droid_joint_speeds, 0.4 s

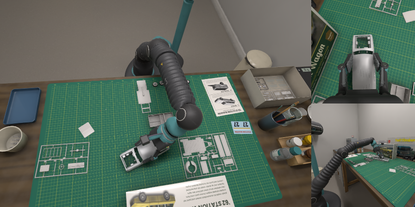R joints -47 36 44 -35 88 -109, 624 417 51, 54 -26 -80, -44 -90 0, 55. Torso joints 136. Camera 738 467 674, -43 -19 -88, -58 80 12

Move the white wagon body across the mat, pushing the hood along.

[0.02, 0.02, -0.13, -0.01, 0.08, -0.07, 0.44, 0.000]
